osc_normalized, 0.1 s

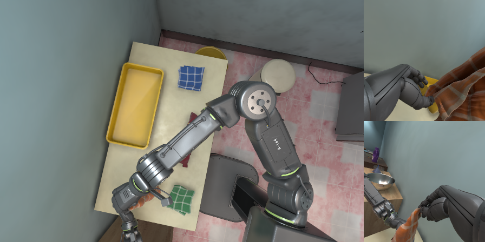R 519 -35 366, 1 47 -88, 70 63 34, 0, tips 13 44 101, 19 46 107, 3 37 105, -11 38 102, -23 40 92. L 567 -8 146, -11 -98 -14, -99 12 0, 29, tips 13 -19 104, 17 -60 106, 3 -60 105, -11 -61 102, -24 -63 92. Base. Camera 418 -282 995, 2 -7 -100, -96 -27 0

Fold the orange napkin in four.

[0.000, 0.000, 0.000, 0.000, 0.000, 0.000, 1.00, 0.000, 0.000, 0.000, 0.000, 0.000, 0.000, 0.000, 0.000, 0.000, 0.000, 0.000, 0.000, 0.000, 0.000, 0.000, 0.000, 0.000, 0.000, 0.000, 0.000, 0.000, 0.54, 0.000, 0.000, 0.000, 0.000, 0.000, 0.000, 0.000, 0.000, 0.000, 0.000, 0.000, 0.000, 0.000, 0.000, 0.000, 0.000, 0.000, 0.000]
